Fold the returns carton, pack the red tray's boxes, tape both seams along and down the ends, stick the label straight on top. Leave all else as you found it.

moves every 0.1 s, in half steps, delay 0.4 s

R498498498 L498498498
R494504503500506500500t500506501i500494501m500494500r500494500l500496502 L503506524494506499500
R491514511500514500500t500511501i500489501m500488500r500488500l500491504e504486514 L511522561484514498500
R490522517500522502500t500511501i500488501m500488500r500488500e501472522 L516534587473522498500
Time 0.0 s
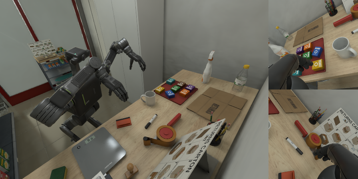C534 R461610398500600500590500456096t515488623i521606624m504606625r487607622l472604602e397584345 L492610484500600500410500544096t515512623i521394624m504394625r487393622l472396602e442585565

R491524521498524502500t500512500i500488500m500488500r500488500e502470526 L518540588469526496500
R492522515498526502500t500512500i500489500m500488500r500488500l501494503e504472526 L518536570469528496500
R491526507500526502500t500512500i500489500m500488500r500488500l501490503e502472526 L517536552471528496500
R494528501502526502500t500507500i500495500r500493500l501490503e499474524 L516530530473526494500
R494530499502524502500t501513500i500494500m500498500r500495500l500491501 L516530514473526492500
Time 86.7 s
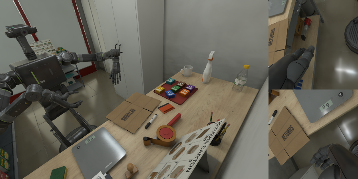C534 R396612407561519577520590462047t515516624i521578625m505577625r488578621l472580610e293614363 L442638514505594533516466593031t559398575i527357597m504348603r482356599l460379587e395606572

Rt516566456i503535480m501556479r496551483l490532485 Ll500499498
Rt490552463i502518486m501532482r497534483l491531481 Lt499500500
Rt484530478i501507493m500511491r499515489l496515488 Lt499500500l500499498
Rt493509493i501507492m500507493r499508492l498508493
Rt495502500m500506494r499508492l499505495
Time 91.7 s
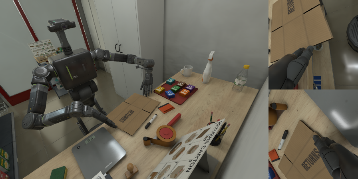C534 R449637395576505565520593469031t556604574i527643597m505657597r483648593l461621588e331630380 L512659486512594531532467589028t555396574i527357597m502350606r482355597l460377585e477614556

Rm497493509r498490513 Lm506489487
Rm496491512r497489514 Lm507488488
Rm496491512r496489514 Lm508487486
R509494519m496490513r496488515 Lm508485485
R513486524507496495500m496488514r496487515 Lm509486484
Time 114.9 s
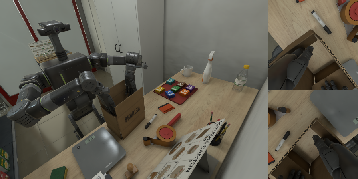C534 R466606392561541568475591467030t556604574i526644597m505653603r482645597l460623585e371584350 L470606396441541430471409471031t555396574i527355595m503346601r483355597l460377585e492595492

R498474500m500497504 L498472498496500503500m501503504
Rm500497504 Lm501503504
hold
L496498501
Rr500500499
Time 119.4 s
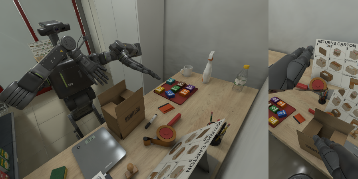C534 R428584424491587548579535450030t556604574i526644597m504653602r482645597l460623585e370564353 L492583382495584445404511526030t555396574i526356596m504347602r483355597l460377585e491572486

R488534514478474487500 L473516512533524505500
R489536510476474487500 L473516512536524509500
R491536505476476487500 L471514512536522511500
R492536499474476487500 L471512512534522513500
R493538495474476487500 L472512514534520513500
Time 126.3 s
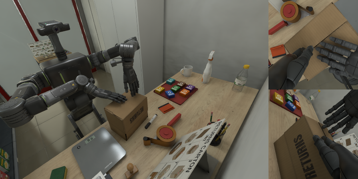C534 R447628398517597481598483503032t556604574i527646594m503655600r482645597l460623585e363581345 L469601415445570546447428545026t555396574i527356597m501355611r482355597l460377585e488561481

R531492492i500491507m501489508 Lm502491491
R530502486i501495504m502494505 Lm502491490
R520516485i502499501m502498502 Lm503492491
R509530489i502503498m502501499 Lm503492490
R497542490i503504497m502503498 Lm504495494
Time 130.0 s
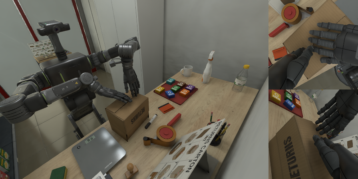C534 R455624392512598482599489507027t556604574i531640600m504651605r482645597l460623585e365578347 L469603417450573547446432549029t555396574i527356597m505347602r482355597l460377585e488562484

R495518495i495495506m501498503
Ri495494508
Ri495493509m501496505 Lm502508508
R497518494i495492510m501495507 L494510501
R497526494i495491511m502494508 L494502501
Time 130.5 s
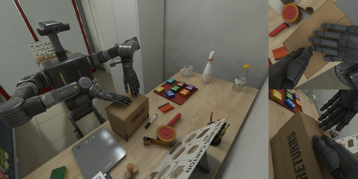C534 R453628391515597482599486507034t556604574i529648590m504658596r482645597l460623585e362581345 L469603418450573547446432549030t555396574i527356597m505346602r482355597l460377585e488562484

R495528495i496490512m502493509 L494488501
Ri496490513m502492510 L496468501m502508509
Rt501499502i496488514m503491511r501499502 L520456495498502502500m501505505
Rm503490512 L558454484483502492500m498495495
Ri497486516 L591468475471502484500m498494493
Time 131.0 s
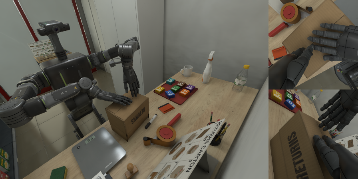C534 R454628391516597482599485507034t555605573i527648590m503658596r482645597l460623585e362582345 L469602418449571548448430548028t555396574i527356597m506350605r482355597l460377585e488561484

Rt500499502i497486516m504490512 L609484471469502480500m498493493
Rt502498502i497485516m504489512r501500500 L613504468471500478500e504508516
Ri497485516m504489513 L610522466473500478500e506516513
Rt503498501i497484516m505489512r500500499 L606538465473498480500e508522511
Rt502498501m505489512 L600552464475498481500e509530505
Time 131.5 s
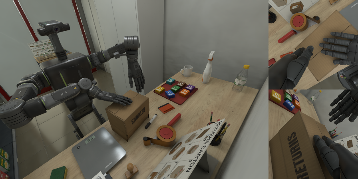C534 R454628391517597482598484507033t555604574i526647592m503657598r482644598l460623585e362582345 L486594413456582537443443559030t555396574i527356597m505347603r482355597l460377585e488560485

Rt502499500i497484516m505487514 L593560461477498481500m500500499
Rt500500499i498483516m505488512 L587570460479498481500
R489530493t499501499i498482516m506487513 L581578456479498483500m500500499
Rm506488511 L572582454479500483500
Ri497482516m506488511 L566586450480500485500
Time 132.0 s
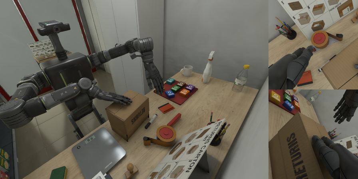C534 R454628391518597482598483508033t556603576i526645595m503654601r483644597l460623585e362582345 L509604405468592520436463567030t555396574i527356597m505347602r482355597l460377585e490565486

Rm506491508 L559592447480500485500m500500501e503548479
Rm506492507 L555594446478502485500e501552478
Rm505493506 L549596443477502483500e498552474
Rm505494505 L542598440475502483500
Rm505495504 L534598437476504485500
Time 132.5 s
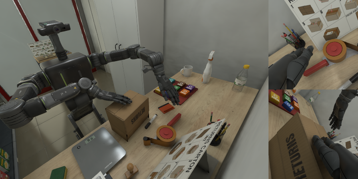C534 R455627391519596482598482508030t556603575i527643597m504653603r483644597l460623585e362582345 L527623394479598505432482571030t555396574i527356597m505346601r482355597l460377585e491576482

Rm505496503 L525580448480504489500
Rm505496502 L512546468487502492500
Rm505497501 L502512488
Ri497481517m505498501 L497498496498500498500
Rm504496502
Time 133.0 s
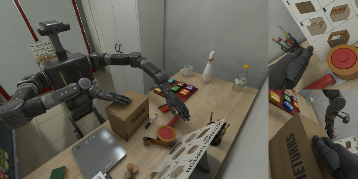C534 R454628391519597482598482507031t556603575i527644596m504654602r483644597l460623585e361583345 L537646381490599488434502575030t555396574i527356597m505347602r482355597l460377585e490590474

hold
Ri497479519 L498500498t501500500
Ri498478520m502495505 Lt511508504i499505505m500502502
Rm502495506 Lt523533521i497516516m500511510r501506506l501501502
Ri498477521m501495506 Lt514562538i495525521m499527518r503516514l503503505
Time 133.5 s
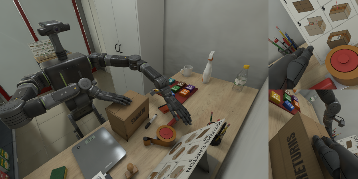C534 R454628391518597483598483507032t556603575i526646594m506655598r483644597l460623585e362583345 L538647379491599486434505575030t555396574i527356597m505347602r482355597l460377585e490591473

Ri498476521m501495507 Lt480585545i495532521m499538518r504526519l507509511
Rm500495507 Lt441586530i497523513m500532512r504528517l510516514
Ri499476521m500494508 Lt446556512i499513506m500519505r502521510l508512510
Ri499475521 Lt465530499m500509502r501513505l504507506
hold
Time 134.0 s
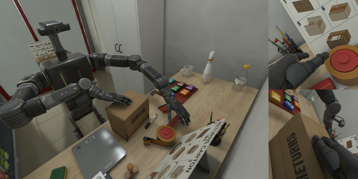C534 R454628391518597483598483508032t556603575i526646594m506655598r483644597l460623585e362583345 L538647379491599486434505575061t572453611i522381618m504373620r485371611l463381590e490591473

Ri499474521m500494508 Lt495505498l501503502
Ri500474521m500493508 Lt498502499
Ri500473521m499493508
Rm499493508
Rm499493508 Ll501501501
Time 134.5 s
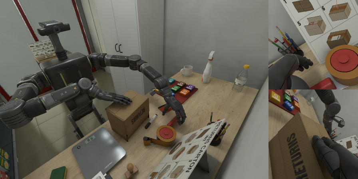C534 R454628391519597483598482508032t556603575i526645595m506655600r483644597l460623585e362583345 L538647379491599486434505575096t516512623i521394624m504394625r487393622l471394601e490591473

Ri500474521m499493508 L497498496l501500500e498518500
Rm499493508 Le496532501
Ri501474520 Le494540503
Le494538501
Rm498494507 Ll499498499e494538499
Rm498494506 Le491538495
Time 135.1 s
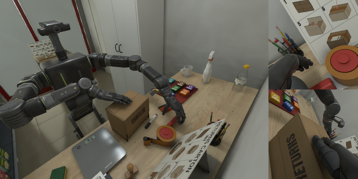C534 R454628391519597483598482508031t556603575i526644596m505654601r483644597l460623585e362582345 L538647379491599486434505575096t515513623i521394624m504394625r487393622l473397603e489594473

Ri501474520m498494507 Le489538495
Rm498493507 Le489536491
Ri501474520m498494506 Le488536489
Ri502474520m498493507 Le486536488
Le486530490
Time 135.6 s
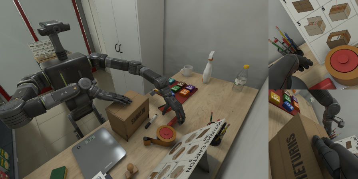C534 R454627391519597483598482508031t556603575i526644597m505654602r483644597l460623585e362582345 L538647379491599486434505575096t515513623i521394624m504394625r487393622l472396602e488603472

Rm498492507
hold
hold
Ri501475520m498491509
hold
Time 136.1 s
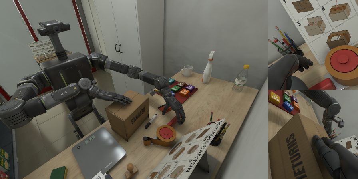C534 R454627391519597483598482508030t556603575i527643597m505653602r483644597l460623585e361582345 L538647379491599486434505575096t515513623i521394624m504394625r487393622l472396602e485610470

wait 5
Rm498491510
hold
Rm498492509
hold
Rm498492508
Rm498493508
hold
Rm498493507
